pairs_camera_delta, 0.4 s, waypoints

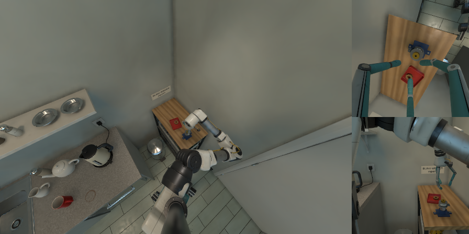R 120 99 1091, 4 25 97, -91 40 -6, 55, tips 0 -34 199, 29 17 199, -29 17 199. Base. Camera 1198, 0 -52 -85

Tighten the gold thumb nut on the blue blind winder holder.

position x=-1 y=+1 z=-8 rotation rx=-0.1 ry=-0.3 rz=-0.8 grip=+1 thumb thumb_x=+0 thumb_y=+0 thumb_z=+0 index index_x=+0 index_y=+0 index_z=+0 middle middle_x=+0 middle_y=+0 middle_z=+0 | base forward=+0 left=+0 turn_left=+0.0
